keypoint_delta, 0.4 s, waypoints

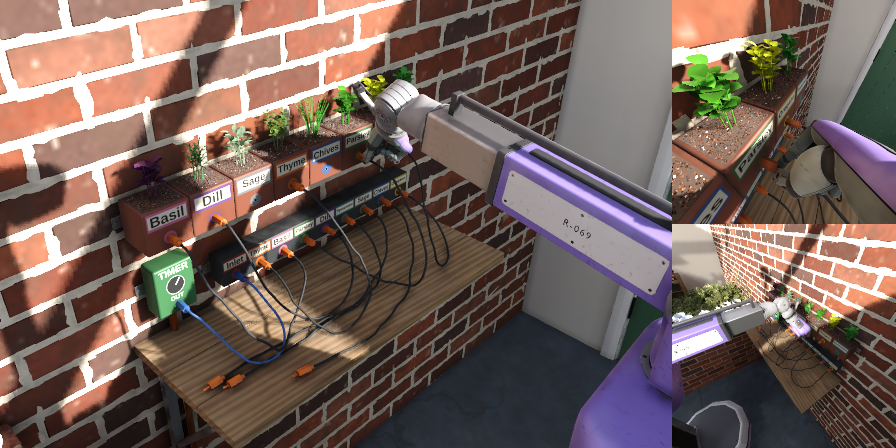R 72 612 1259, -50 83 23, 63 17 76, 0, tips 16 45 122, 17 61 122, 6 35 77, -8 30 66, -17 30 59. Base. Camera 878, 0 53 85, 100 0 0

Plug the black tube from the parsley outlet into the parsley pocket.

R498503500498499500498499500t503524487i503479492m500499496r499499497l501500499 B500500500
